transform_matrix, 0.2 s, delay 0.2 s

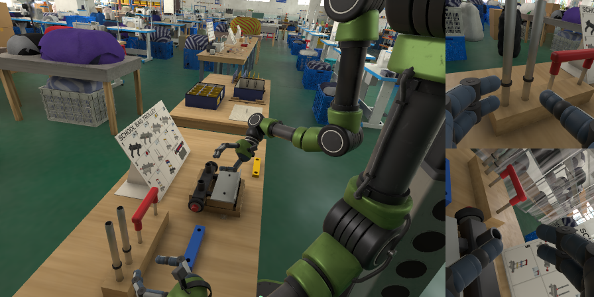R 398 -219 178, 69 71 -16, 44 -24 86, 33, tips 0 -26 145, 12 25 147, -12 25 147. L 469 244 159, 88 -45 -16, -45 -89 2, 40, tips 0 29 145, 12 -28 146, -12 -28 147. Base. Camera 280 582 685, 12 -87 -49, -98 -18 7
right matrix: -0.572 0.443 0.690 0.398 0.665 -0.243 0.706 -0.219 0.481 0.863 -0.156 0.178; gripper: 0.033; thumb: 0.000 -0.026 0.145; index: 0.012 0.025 0.147; middle: -0.012 0.025 0.147
left matrix: 0.150 -0.450 0.880 0.469 -0.059 -0.893 -0.447 0.244 0.987 0.015 -0.161 0.159; gripper: 0.040; thumb: 0.000 0.029 0.145; index: 0.012 -0.028 0.146; middle: -0.012 -0.028 0.147
base: 0.000 0.000 0.000

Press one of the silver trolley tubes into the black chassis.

right matrix: -0.572 0.443 0.690 0.398 0.665 -0.243 0.706 -0.218 0.480 0.863 -0.156 0.178; gripper: 0.034; index: 0.012 0.025 0.146
left matrix: 0.079 -0.506 0.859 0.526 -0.040 -0.863 -0.504 0.247 0.996 0.006 -0.088 0.136; middle: -0.012 -0.028 0.146
